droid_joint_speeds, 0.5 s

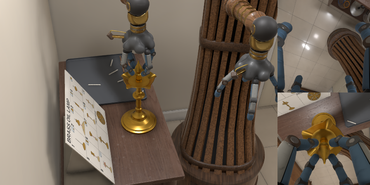R joints -85 -67 66 125 57 -85 -99, 434 -439 299, -1 1 -100, -70 71 1, 43, tips 0 -31 179, 32 0 178, 0 31 178, -32 0 178. L joints -89 46 92 107 -47 -101 76, 533 -13 289, 0 0 -100, 0 -100 0, 195, tips 0 110 179, 110 0 179, 0 -110 179, -110 0 179. Torso joints 698. Base. Camera 1589 -261 1134, -76 -12 -63, -15 99 0

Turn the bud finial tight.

[0.03, 0.07, 0.03, 0.00, -0.05, -0.07, -1.66, 0.78, 0.000, 0.000, 0.000, 0.000, 0.000, 0.000, 0.000, 0.000, 0.000, 0.000, 0.000, 0.000, 0.00, 0.00, 0.00, 0.00, 0.00, 0.00, 0.00, 0.00, 0.000, 0.000, 0.000, 0.000, 0.000, 0.000, 0.000, 0.000, 0.000, 0.000, 0.000, 0.000, 0.000, 0.000, 0.000, 0.000]
